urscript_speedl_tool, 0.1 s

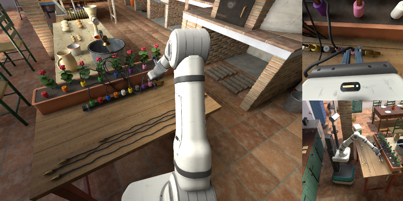R -2 558 759, -35 80 48, 80 -1 60, 13. Base. Camera 1446, 0 71 70, 100 0 0

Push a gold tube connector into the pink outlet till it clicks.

speedl(in_tool([-0.022, -0.001, 0.031, -0.04, -0.09, -0.02]), a=5)
rq_move(255)
set_base([0.000, 0.000, 0.00])
